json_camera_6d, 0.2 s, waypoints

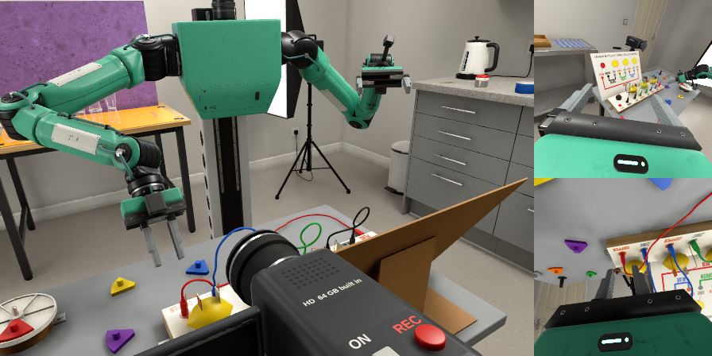R -183 146 685, 36 91 -22, 86 -23 45, 32. L 310 -236 978, -19 55 -82, -98 -3 20, 110. Camera 507, -3 -92 -38
{"right": {"position": [-0.183, 0.146, 0.685], "rotation": [-0.359, 0.355, 0.864, 0.862, -0.228, 0.452], "gripper": 0.032}, "left": {"position": [0.310, -0.236, 0.978], "rotation": [-0.086, -0.837, -0.541, -0.978, -0.032, 0.205], "gripper": 0.110}}

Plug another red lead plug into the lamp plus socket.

{"right": {"position": [-0.201, 0.121, 0.709], "rotation": [-0.381, 0.458, 0.803, 0.810, -0.254, 0.529], "gripper": 0.032}, "left": {"position": [0.309, -0.236, 0.978], "rotation": [-0.086, -0.837, -0.541, -0.978, -0.032, 0.205], "gripper": 0.110}}
